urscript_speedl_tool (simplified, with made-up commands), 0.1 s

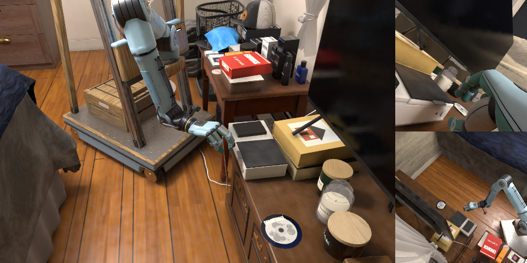R 96 686 837, 60 69 -40, 57 -72 -39, 36, tips 15 21 125, 24 72 125, 6 72 125, -10 40 66, -21 39 60. Camera 778, 0 59 80, 100 0 0

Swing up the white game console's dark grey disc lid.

speedl(in_tool([0.000, 0.000, 0.000, 0.02, 0.01, -0.03]), a=5)
rq_move(160)
set_thumb([0.000, 0.000, 0.000])
set_index([0.000, 0.000, 0.000])
set_middle([0.000, 0.000, 0.000])
set_ring([0.000, 0.000, 0.000])
set_little([0.000, 0.000, 0.000])
